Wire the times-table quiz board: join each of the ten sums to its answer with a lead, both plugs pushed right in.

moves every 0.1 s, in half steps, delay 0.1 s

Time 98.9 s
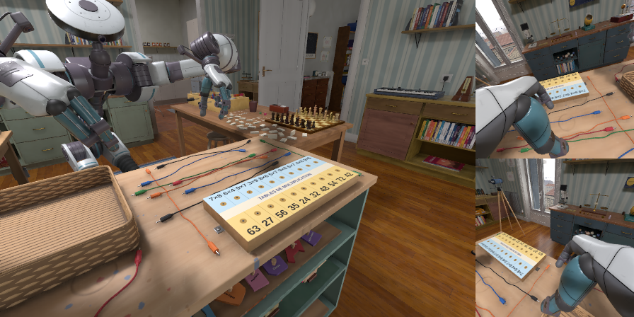C525 R436534345528588539582500442046t522509654i523596643m509554593e288520342 L478545428476594477427498569045t522490653i523404643m508445593e491504573

Rt501509489i502491492 L467584398476512523500t501489485i502509492
Rt502510484i501491497 L469590402476512523500t502489482i502510497
Rt501509484i500494500 L472598411477512525500t501491487i501506500
Rt501510489i500495500 L475602423477512525500t501491493i501505500e505586455
Rt500510495i500496500 L479596444481510521500t500491498i500504500e501574470
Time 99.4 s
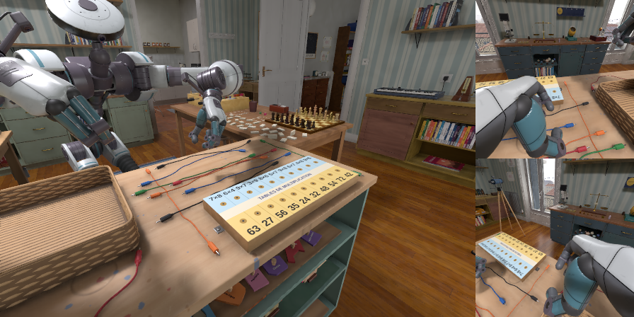C525 R436535345528588539582500442025t524524635i525584635m509554593e288520343 L469567405454582465436497577023t524474634i526416636m508445593e494523559

Rt500509499 L486586462487506513500t500492500e498562479
Rt500507500i500498500 L489568478493502508500t500496500e497548486
Rt500502500 L494554487e497534490
Rt500501500 L495530494t500499500i500501500
Rt500502500 Lt500497500
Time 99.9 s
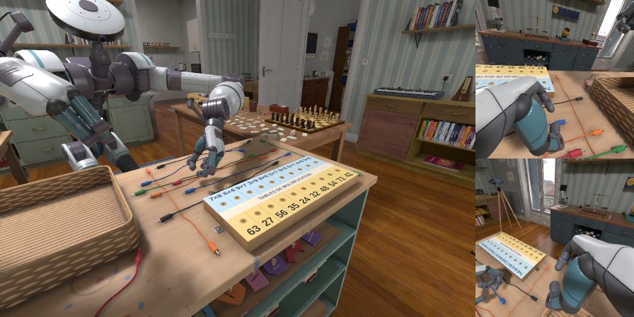C525 R436534345528588539582500442014t524533634i526581635m509554593e288520342 L467583399448577462439497579014t524467634i526419635m508445593e494533554

Rt500500499i500498499 Lt500500499i500502499
Rt501502499i501496499m500500497 Lt501498498i501504498m501500497
Rt501500500i500499500m499500500 Lt500501500i500501500m501500500
Rt500502500i500499500m500500499 L496506493t500499500i500501500m500500499
Ri500502500m500500502 L488516481499502498500i500498501m500500502
